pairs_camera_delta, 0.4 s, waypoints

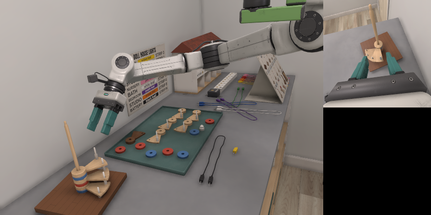R -198 66 747, -31 92 -25, -84 -14 53, 52. Base. Camera 509, -10 -92 -38

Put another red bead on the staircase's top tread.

position x=+113 y=-100 z=+73 rotation rx=+2.0 ry=+19.6 rz=+7.9 | base forward=+0 left=+0 turn_left=+0.0
